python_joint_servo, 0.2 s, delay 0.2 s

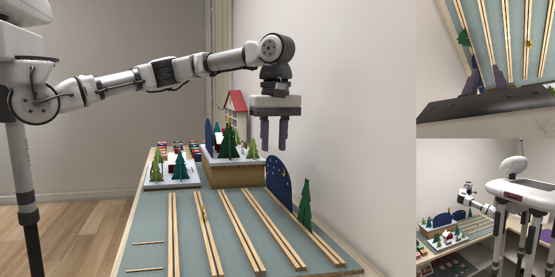R joints -28 102 88 78 78 95 39, 819 -122 195, 0 0 -100, -100 0 0, 32. Torso joints 643. Base. Camera 571 -772 334, 13 98 -17, 99 -14 -1
arm.servo_j([-0.489, 1.783, 1.528, 1.365, 1.369, 1.659, 0.686])
arm.gripper.move(0.032)
torso.move(0.643)
base.move(0.000, 0.000, 0.000)

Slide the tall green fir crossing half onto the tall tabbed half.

arm.servo_j([-0.231, 1.754, 1.582, 1.028, 1.410, 1.653, 0.774])
